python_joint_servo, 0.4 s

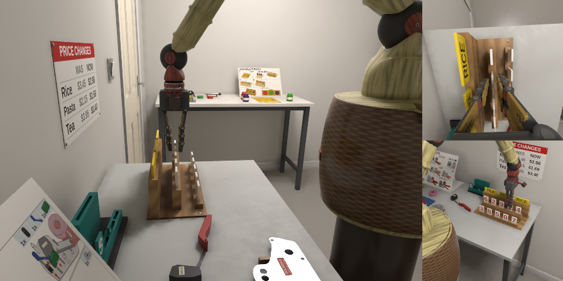R joints -9 39 27 80 0 34 -106, 660 96 126, 0 0 -100, -91 -42 0, 20. Torso joints 417. Base. Camera 276 944 430, 28 -91 -30, -95 -30 2
arm.servo_j([-0.151, 0.681, 0.469, 1.391, -0.005, 0.594, -1.848])
arm.gripper.move(0.020)
torso.move(0.417)
base.move(0.000, 0.000, 0.000)

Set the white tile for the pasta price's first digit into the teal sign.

arm.servo_j([-0.148, 0.710, 0.482, 1.378, 0.007, 0.559, -1.861])
